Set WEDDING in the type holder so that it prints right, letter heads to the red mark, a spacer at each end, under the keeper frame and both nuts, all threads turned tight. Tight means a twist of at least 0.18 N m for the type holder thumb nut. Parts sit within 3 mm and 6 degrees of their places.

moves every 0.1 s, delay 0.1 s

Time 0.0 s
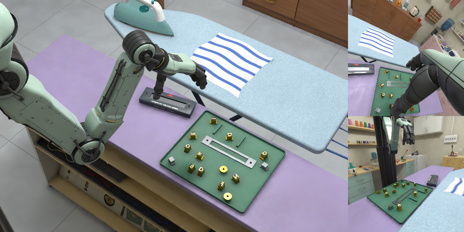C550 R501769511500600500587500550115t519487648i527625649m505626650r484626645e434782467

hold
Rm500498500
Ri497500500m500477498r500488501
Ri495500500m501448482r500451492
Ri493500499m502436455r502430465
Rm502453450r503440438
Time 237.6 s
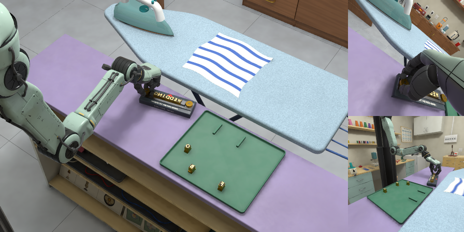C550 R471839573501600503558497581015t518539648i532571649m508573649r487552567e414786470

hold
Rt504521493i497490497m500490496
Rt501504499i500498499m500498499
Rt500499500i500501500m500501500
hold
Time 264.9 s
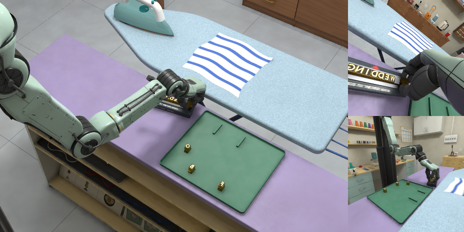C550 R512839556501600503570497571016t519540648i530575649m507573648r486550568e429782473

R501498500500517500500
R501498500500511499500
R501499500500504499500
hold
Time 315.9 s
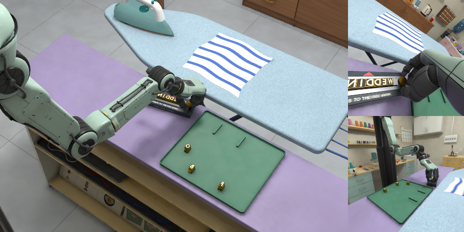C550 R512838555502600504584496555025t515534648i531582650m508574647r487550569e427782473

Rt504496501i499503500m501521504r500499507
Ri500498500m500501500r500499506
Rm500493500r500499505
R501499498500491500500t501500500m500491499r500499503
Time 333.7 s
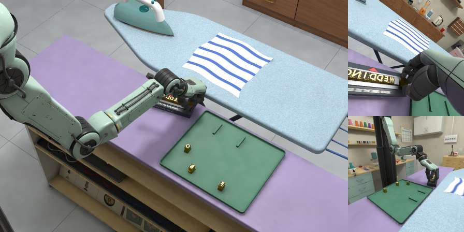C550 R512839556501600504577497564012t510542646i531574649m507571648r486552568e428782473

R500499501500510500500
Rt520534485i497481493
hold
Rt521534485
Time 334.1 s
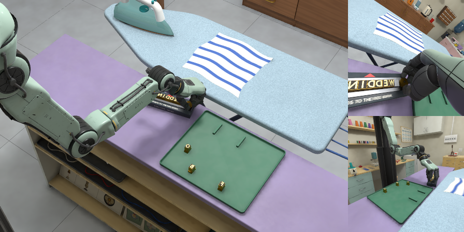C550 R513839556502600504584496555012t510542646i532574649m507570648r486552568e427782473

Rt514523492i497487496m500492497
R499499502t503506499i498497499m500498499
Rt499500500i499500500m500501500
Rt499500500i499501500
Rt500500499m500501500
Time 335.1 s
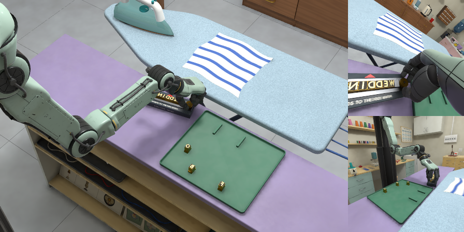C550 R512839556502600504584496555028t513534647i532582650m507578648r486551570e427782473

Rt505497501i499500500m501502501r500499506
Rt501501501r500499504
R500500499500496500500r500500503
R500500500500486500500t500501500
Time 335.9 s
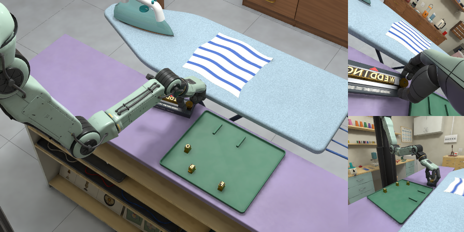C550 R512839556502600503561496579035t519529649i531583650m508583650r487548579e432781472

R500500500500472499500
R500500500499471500500
R500500500499475500500
R501499500500486500500
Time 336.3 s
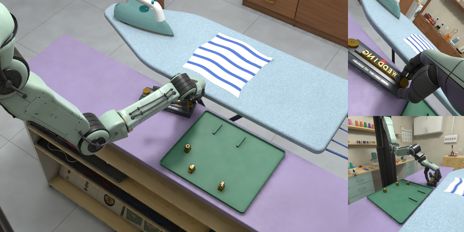C550 R512839556502600503523497597035t519529649i531583650m508583650r487548580e440777475

hold
hold
Rt500503500i500498500m500498500
Rt500506500i500494500m500494500
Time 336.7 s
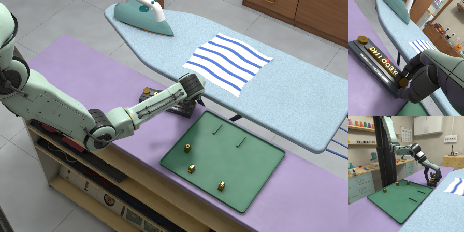C550 R512838556502600503515497599035t519529649i531583650m508583650r487548580e441777475

Rt500509500i500491500m500491500
Rt500510500i500490500m500489500
Rt500501500i500499500m499500500
Rt501512496i499495498m499497498r500500498
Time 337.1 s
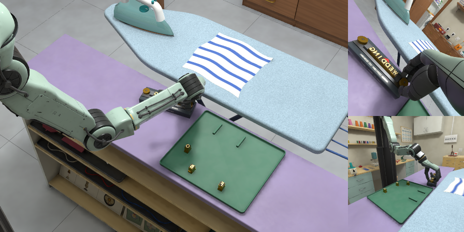C550 R512838556502600503515497599019t519536649i531576651m509574650r487548580e441777475

Rt503527489i498488495m499490494r500500496
Rt505536484i497482493m499484492
R499500500500503500500r500500496
R499500501500510500500t505535485i497479493m500484493r500500497
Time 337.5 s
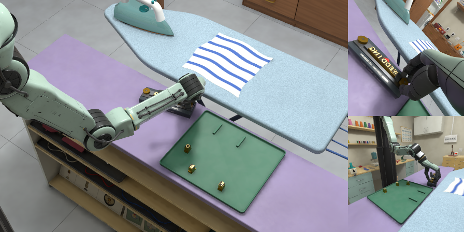C550 R512839556501600503516497599016t519540647i530576650m507573648r487548576e441777475

R500499501500515501500r500500497
R500499501501518501500i497480493r500501497
R500500500501519500500r500501497
R500500500500518500500
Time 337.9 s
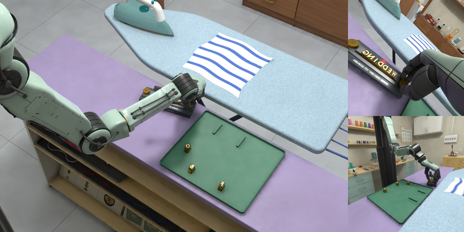C550 R512839556501600504538496592015t515540647i531574650m509574649r487549572e435780473

R500500500500518500500t511535485i497483493r500501497
R500500500500519500500
R500500500500519500500t514535485m497481492r500501498
R501500500500518500500
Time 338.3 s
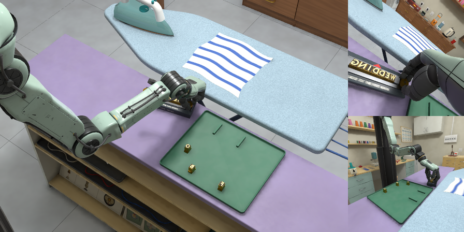C550 R512839556501600504562496578014t511540647i531572649m509575649r486550568e430782472

R500499500500518500500t517535485m499483492r500501499
R499499501500519500500i497482493m500488494r500501499
R499499501500516500500
R499499501500509500500t519534485
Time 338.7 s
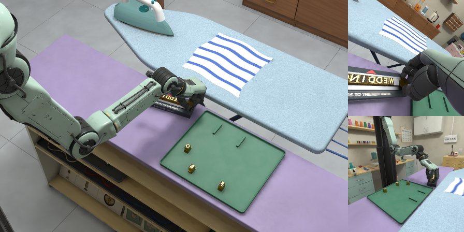C550 R512839556502600504581496559012t511541647i532573649m507570648r486551567e427782473

R500499501
Rt521533485
hold
Rt514521493i496489496m501492496
Rt502504499i499498499m500499499
Rt500499500i500501500m499500500
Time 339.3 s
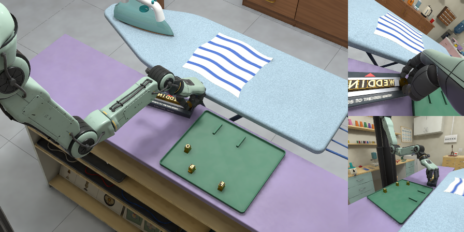C550 R512839556502600504583496555012t511541647i533574649m507571648r486551567e427782473

Rm499500500
Rt501500500i500501500m500501500
Rt502500500i500501500
Rt502497500i500504500m500504500
Rt506491501i500509500m501510501r500498505
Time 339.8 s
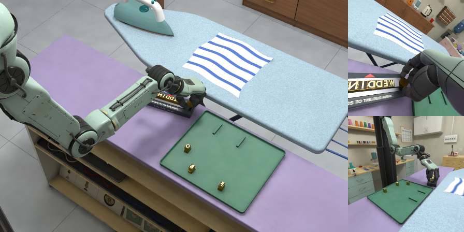C550 R512839556502600503584496555017t510538647i533576649m506573649r486551567e427782473

Rt509489501i499508500m501510501r500497507
Rt507493502i498504501m502506501r500497508
Rt504498501r500499507
Rr500500505
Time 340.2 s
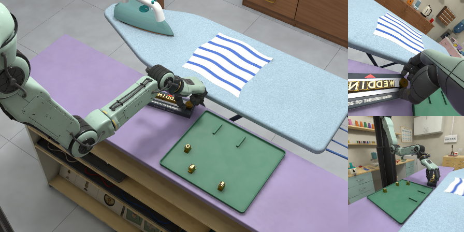C550 R512838556502600503584496555037t518528648i532584650m508583650r487548575e427782473

R500500500500496500500
R500500500500486500500r500500502
R500500500500477500500
R500500500500474500500
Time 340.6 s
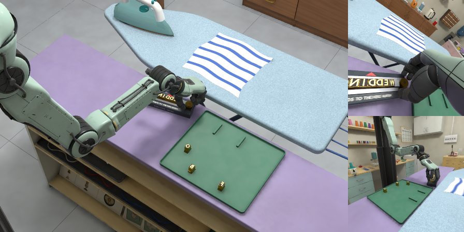C550 R512839556502600503575496566035t519529649i531583650m508583650r487548579e429782472

R500500499500473499500
R500501499499473499500
R500500500499472500500
R500500500500470500500
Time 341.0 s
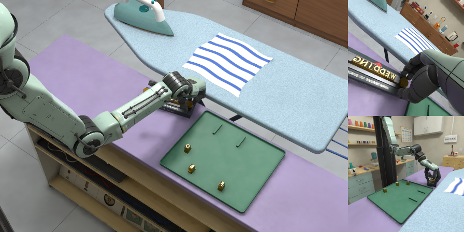C550 R512839556502600503542497591035t519529649i531583650m508583650r487548580e436780473

R501500500500476500500
R501500500500488500500
hold
R499499500
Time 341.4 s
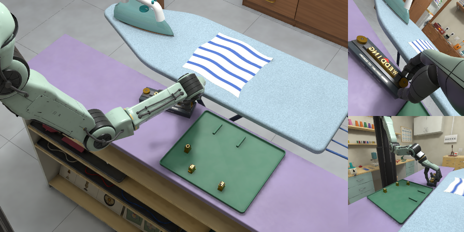C550 R513839556502600503515497599035t519529649i531583650m508583650r487548580e441777475

Rt501503500i500495500m500497500
Rt501507500i500492500m500493500
Rt500510500i500489500m500491500
Rt500511500i500493500m500489500
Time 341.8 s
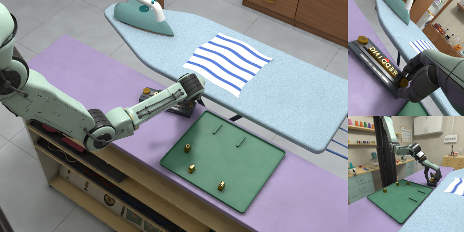C550 R512839556502600503515497599026t520533649i531578650m508578650r487548580e441777475

Rt500509500i499498499m500495500
Rt500501500i499495499m500499500
Rt501513496i498489497m499494497r500500498
Rt503526490i498482495m499487494r500500496
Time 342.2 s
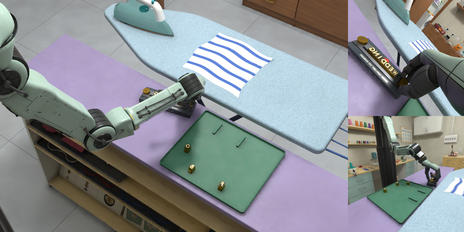C550 R512838556502600503515496599019t519537649i531575651m508574650r487548579e441777475

R499501499500503501500t504534486i497480493m499484492
R499501499500511501500m499486493r500500496
R499501500500516500500i496479493m499485493r500500497
R499500500500518500500r500500497
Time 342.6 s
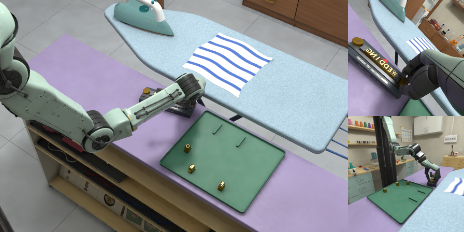C550 R512838556501600504529496596015t517539648i532573651m507572650r487548574e438779474

R500500500500518500500i496481493r500501497
R500501500500518500500t508530488i497483493m500485493r500501497
R500500499500518500500t510529489i497485494r500501497
R500500499500519500500t512528490i497486495m500485493r500501497
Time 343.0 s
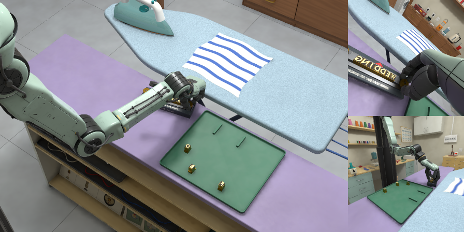C550 R512839557502600504554496584015t513539648i532571650m508574650r487549570e432781472

R500500499500519501500
R500500500500519501500t513527490r500501498
R499500500500518500500t514526491m499488494r500502499
R498500500500518500500
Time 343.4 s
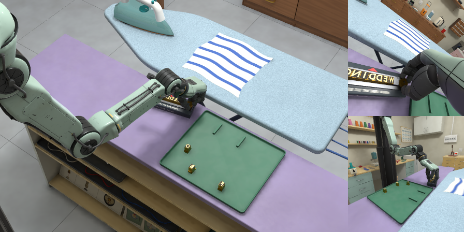C550 R513839556501600504575496566013t512539648i533572651m509571649r486551568e429782472

R499500501500515500500t516525491m498489495
R499500501500508500500
R500499500500503500500t518525491
Rt513526491
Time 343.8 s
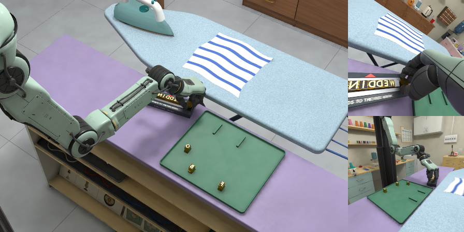C550 R512839556502600504583496555014t516539648i532572651m507572649r486552568e427782473

Rt513527490i496484494m500487495
hold
Rt511522493i496487496m500490496
R500500500t504509498i498495498m500496498
Rt498500500i500501500m500500499
Rt499500500
Rt499499500i500501500m499500500
Rm500501500
Rt500498500i500502500m500503500
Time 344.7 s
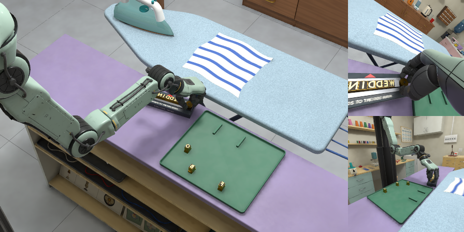C550 R512839556502600504584496555019t516536649i533574651m507574650r486552568e427782473

Rt501494499i499507499m500507500r500499503
Rt502491500i500511499m500510500r500497507
Rt502494500i498509499m501507500r500497508
Rt502498500i498503500m501503500r500498507
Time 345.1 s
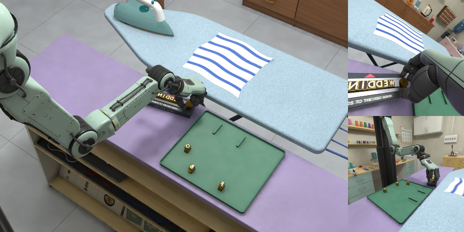C550 R512839556502600504584496555036t518529648i532584650m507583650r487549574e427782473

Rr500499505
R500500500500499500500
R500500500500490500500i500499500r500500502
R500500500499480499500
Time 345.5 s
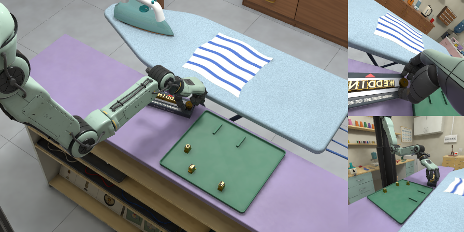C550 R512839556502600504580497560035t519529648i530584650m508583650r487548579e428782473

R500499500499475499500
R500500500500473500500
R500500500500473500500
R501500500500473500500
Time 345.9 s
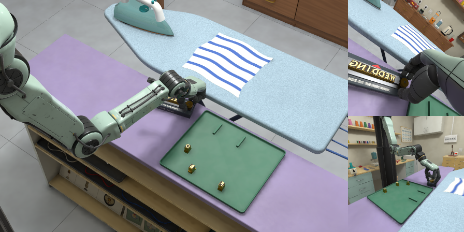C550 R512839556502600503550496586035t519529648i531583650m508583650r487548579e433781472

R500500500500471500500
R500500499500472500500
R500500499500483500500
R500499500500494500500
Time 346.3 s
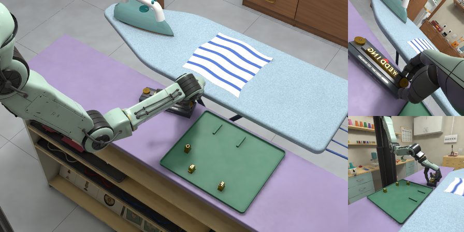C550 R513839556502600504516496599035t519529648i531583650m508583650r487548579e441777475

R499500500
Ri500498500m500499500
Rt501504500i500495500m500495500
Rt501507500i500492500m500492500
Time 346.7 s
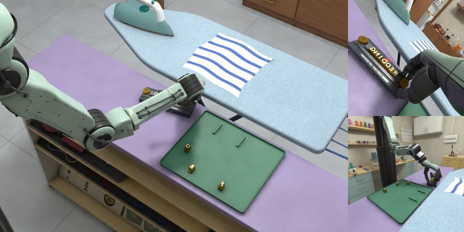C550 R512839556502600503515496599033t519530648i531581650m508582650r487548579e441777475

Rt500510500i500490500m500490500
Rt500510500i500495500m500490500
Rt500505500i500500499m500495500
Rt501505498i499494498m500498498
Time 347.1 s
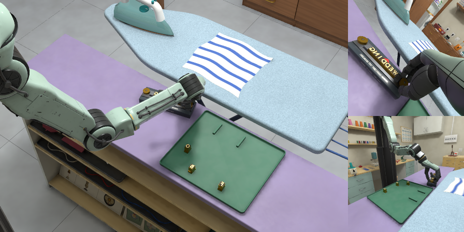C550 R512838556502600503515496599019t519537649i531576650m508574651r487548579e441777475

Rt502520493i498486496m499491495r500500497
Rt504533486i497480493m499484491r500500496
Rt504536484i497479492m499483491
R499500500500501500500t505537484i497478492m499483492r500500497
R499500500500507500500r500500497
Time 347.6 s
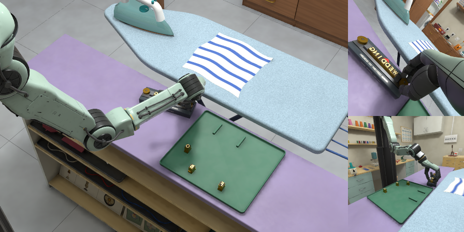C550 R513839556502600504516496599016t520539648i531575650m508572649r487548576e441777475

R499500500500514501500r500500497
R499500500500518501500t505536484r500501497
R499500500500519500500r500501497
R500500500500518500500
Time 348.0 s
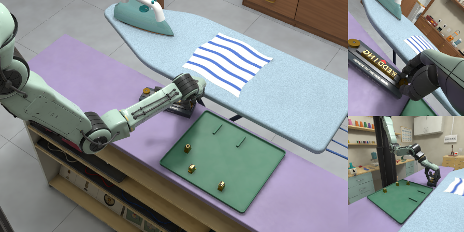C550 R512839556501600504536496593015t516539648i532572650m508573649r487549572e435780473

R500500500500518500500t510535485i495482493r500501497
R500500499500519500500
R500500499500519500500t513533486i496484494r500501498
R500500500500518500500
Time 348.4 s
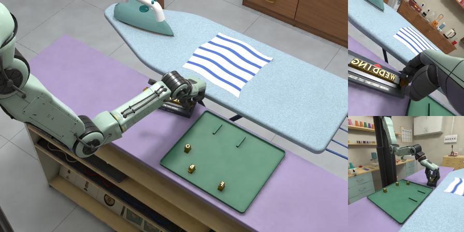C550 R512839556502600504561496579013t513540647i531573650m507571649r487550569e430782472

R499499501500518500500t514531487i497481493m500487494r500502499
R499499501500519501500t515531488i496481493
R499499501500517501500t516530488m500488494
R499499501500511500500t517529488i495482493
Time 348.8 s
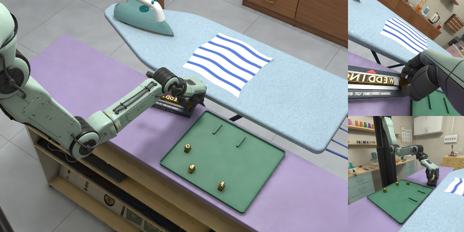C550 R512839556501600504580497560012t511540647i533572650m508571649r487552567e428782473

Rt518529489
Rt519528489m499487494
Rt520528489
Rt515521493i496487495m499490496
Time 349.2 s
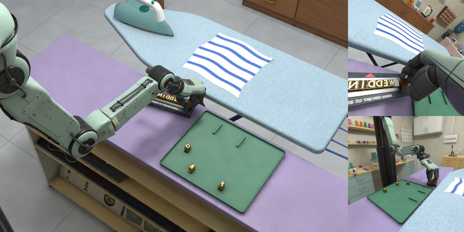C550 R512839556502600504583496555013t512540647i533573650m508572649r487552567e427782473

Rt501508498i499496499m500496499
Rt492501499i501500500m501500500
Rt493501499i500501500
Rt495501499i500501500m500500499
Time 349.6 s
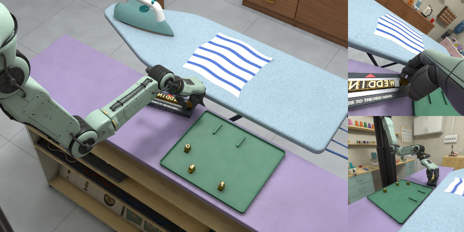C550 R512838556502600503583497555017t515538648i533573650m508573650r487552567e427782473

Rt498500499i499501500m500500499
Rt499498499i500503499m500502499
Rt502494500i499508499m500507500r500498503
Rt505491501i499511499m500511500r500497507
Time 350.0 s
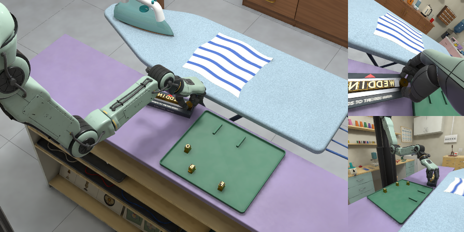C550 R512839556502600503584497555023t512535647i533577649m508576649r487552568e427782473

Rt506494502i498507501m500509501r500497508
Ri499502500m500503500r500498508
Rt503500501m500499501
R500500500500498500500r500500503
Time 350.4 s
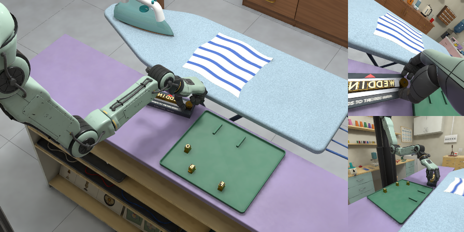C550 R512838556502600503584497555036t518529649i531584650m508584649r487548578e427782473

R500500500500489500500i500499500r500500502
R500500500500479499500
R501500499500475499500
R501500499499474500500
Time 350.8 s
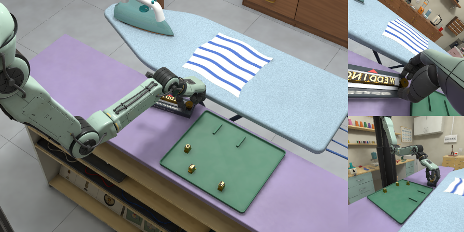C550 R512838556502600503566496575035t519529649i531583649m508583650r487548580e430782472

R500500500499473500500
R500500500500472500500
R500500500500471500500
R500500500500473500500
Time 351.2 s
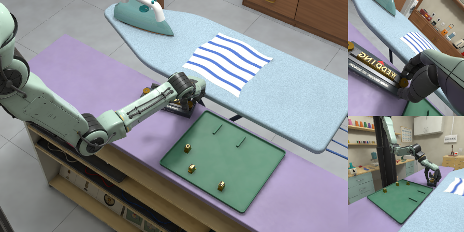C550 R512839556502600503529497596035t519529649i531583649m508583650r487548580e438779474

R500500500500484500500
hold
hold
Rt500503500m500497500
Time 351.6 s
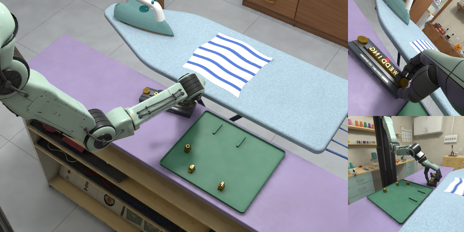C550 R512839556501600503515497599035t519529649i531583649m508583650r487548580e441777475

Rt500506500i500496501m500494500
Rt500509500i500492501m500491500
Rt500511500i500489500m500489500
Rt500505500i500493500m500494500
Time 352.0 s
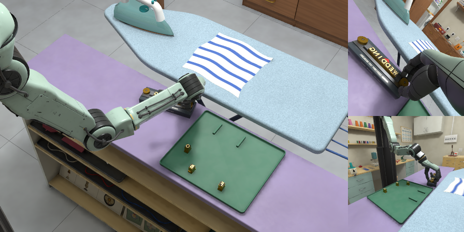C550 R512839556501600503516497599020t519537649i531577651m508575651r487548580e441777475

Rt500502499i499497499m500499499
Rt502517494i498491497m499493496r500500498
Rt503530488i497485494m499486493r500500496
R500500499500501500500t505537485i497481493m499483492
R500500500500508500500t505538483i497480492m499483491r500500496
